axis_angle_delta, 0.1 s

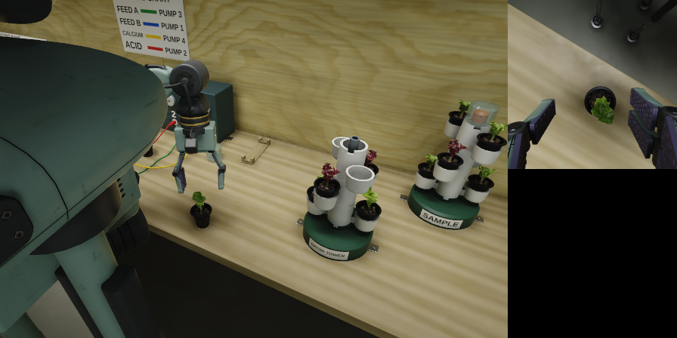R 485 -35 150, -14 -6 -99, -36 93 -1, 80. Base. Camera -35 -355 606, 77 28 -57, 33 -94 -1

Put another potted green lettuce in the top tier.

position: -0.3 1.0 -2.1; rotation: 0.81 -0.56 -0.19 0.6
base: 0.0 0.0 0.0
